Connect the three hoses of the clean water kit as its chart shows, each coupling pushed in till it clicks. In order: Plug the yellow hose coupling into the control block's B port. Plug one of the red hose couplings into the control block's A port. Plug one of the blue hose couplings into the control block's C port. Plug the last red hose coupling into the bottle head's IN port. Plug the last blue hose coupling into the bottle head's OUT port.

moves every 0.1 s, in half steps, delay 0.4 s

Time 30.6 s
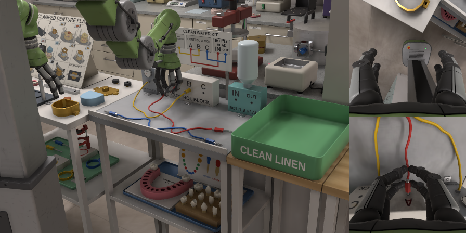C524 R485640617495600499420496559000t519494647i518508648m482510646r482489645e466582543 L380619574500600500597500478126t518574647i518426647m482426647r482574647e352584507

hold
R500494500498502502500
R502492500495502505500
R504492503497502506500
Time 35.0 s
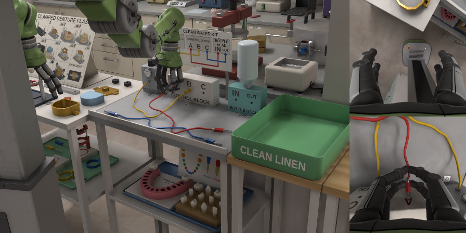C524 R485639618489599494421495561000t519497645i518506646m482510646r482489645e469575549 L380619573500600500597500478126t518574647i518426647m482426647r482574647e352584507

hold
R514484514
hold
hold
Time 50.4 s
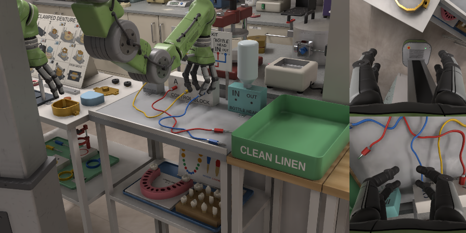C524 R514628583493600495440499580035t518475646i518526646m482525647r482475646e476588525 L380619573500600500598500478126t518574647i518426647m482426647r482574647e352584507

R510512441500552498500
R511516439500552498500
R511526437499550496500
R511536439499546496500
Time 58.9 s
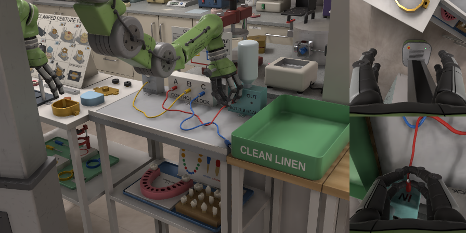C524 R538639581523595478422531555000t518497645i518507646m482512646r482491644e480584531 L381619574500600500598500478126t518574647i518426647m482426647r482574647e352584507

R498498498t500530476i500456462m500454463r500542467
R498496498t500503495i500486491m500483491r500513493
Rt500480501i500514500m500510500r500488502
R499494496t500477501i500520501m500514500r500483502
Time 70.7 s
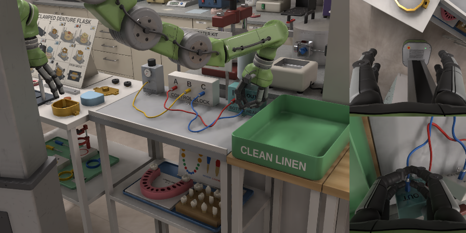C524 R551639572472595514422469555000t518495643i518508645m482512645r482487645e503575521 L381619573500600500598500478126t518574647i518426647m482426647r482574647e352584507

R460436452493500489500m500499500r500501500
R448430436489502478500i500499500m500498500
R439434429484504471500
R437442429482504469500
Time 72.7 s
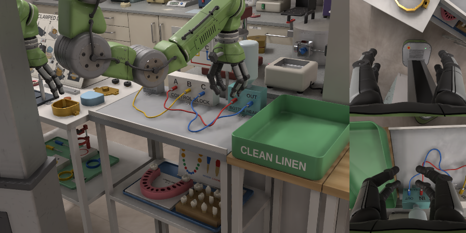C524 R533616548500600500420500560034t518475646i518525646m482525646r482475647e475581505 L381619573500600500597500478126t518574647i518426647m482426647r482574647e352584507

hold
hold
hold
hold
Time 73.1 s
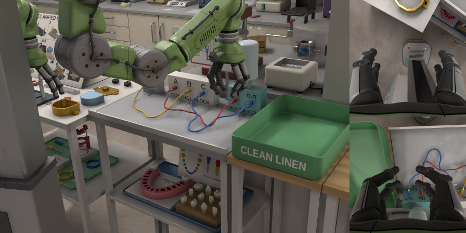C524 R533616548500600500420500560034t518475646i518525646m482525646r482475647e475581505 L380619573500600500597500478126t518574647i518426647m482426647r482574647e352584507

done
